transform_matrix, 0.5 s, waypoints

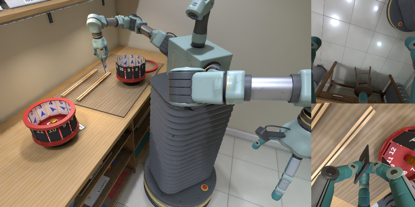R 362 -515 191, -11 -5 -99, -85 53 6, 1, tips 0 -9 146, 6 5 145, -5 5 144. L 164 587 339, 0 0 -100, 0 -100 0, 142, tips 0 82 147, 71 -41 147, -71 -41 147. Base. Camera 587 713 759, -36 -71 -61, -90 43 3
right matrix: -0.519 -0.848 -0.106 0.362 -0.849 0.526 -0.054 -0.515 0.102 0.062 -0.993 0.191; gripper: 0.001; thumb: 0.000 -0.009 0.146; index: 0.006 0.005 0.145; middle: -0.005 0.005 0.144
left matrix: 1.000 -0.002 -0.003 0.164 -0.002 -1.000 0.000 0.587 -0.003 0.000 -1.000 0.339; gripper: 0.142; thumb: 0.000 0.082 0.147; index: 0.071 -0.041 0.147; middle: -0.071 -0.041 0.147
base: 0.000 0.000 0.000

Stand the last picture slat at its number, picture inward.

right matrix: -0.462 -0.875 -0.146 0.301 -0.879 0.473 -0.058 -0.516 0.120 0.102 -0.988 0.190; gripper: 0.003; thumb: 0.000 0.007 0.137; index: -0.010 -0.006 0.133; middle: 0.010 -0.006 0.133
left matrix: 1.000 -0.002 -0.002 0.164 -0.002 -1.000 -0.001 0.587 -0.002 0.001 -1.000 0.339
